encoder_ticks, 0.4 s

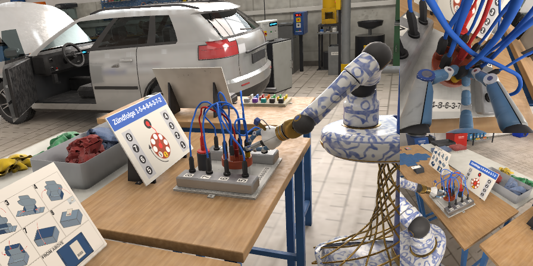R joints -88 58 -51 107 139 -34 34, 531 224 942, 74 -49 -46, -54 -84 3, 7, tips 0 -24 145, 5 2 146, -5 2 146. Torso joints 543. Base. Camera 550 1780 1496, 10 -95 -30, -99 -8 -9
1042,2711,1471,3263,3628,1661,2430,7,0,-24,145,5,2,146,-5,2,146,543,0,0,2048

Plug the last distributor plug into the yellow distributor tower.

1053,2720,1483,3255,3630,1659,2424,24,0,1,133,-25,-15,118,25,-14,119,542,0,0,2048
